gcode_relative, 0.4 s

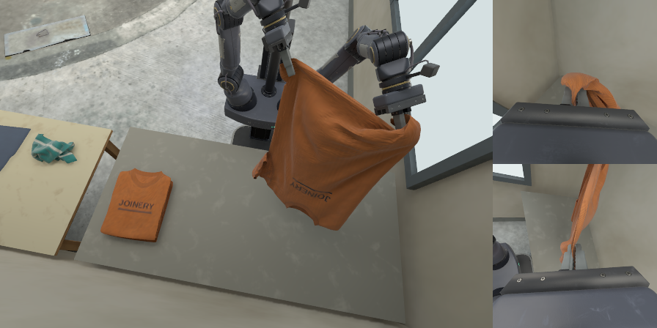R 363 41 1541, 47 52 -71, 87 -16 46, 3. L 531 354 1546, 78 42 -46, 48 -88 0, 4. Base. Camera 893 -28 2069, -38 -2 -92, -16 99 4

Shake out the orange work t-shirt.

T1 G91 G1 X83.9 Y-41.4 Z-30.5 A0.0 B0.0 C0.0 S0.3
T2 G91 G1 X84.1 Y-42.1 Z-31.0 A0.0 B0.0 C0.0 S0.0
M100 (base) 0.1 0.0 -0.1
